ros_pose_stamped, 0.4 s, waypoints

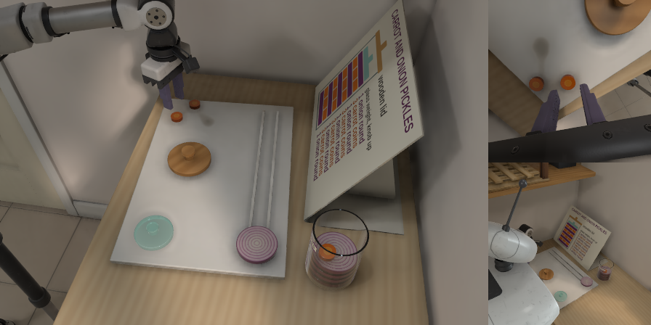R 486 470 79, 1 1 -100, -38 -92 -1, 31. Base. Camera 765 -260 717, -11 66 -75, 99 15 -1
pose: {position: {x: 0.4863, y: 0.4701, z: 0.0792}, orientation: {x: -0.981, y: 0.195, z: -0.004, w: 0.005}}
gripper: {position: 0.0312}
base: {forward: 0.0000, left: 0.0000, turn_left: 0.000}

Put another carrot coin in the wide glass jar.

pose: {position: {x: 0.4843, y: 0.4733, z: 0.0722}, orientation: {x: -0.981, y: 0.194, z: -0.003, w: 0.007}}
base: {forward: -0.0003, left: 0.0002, turn_left: 0.000}
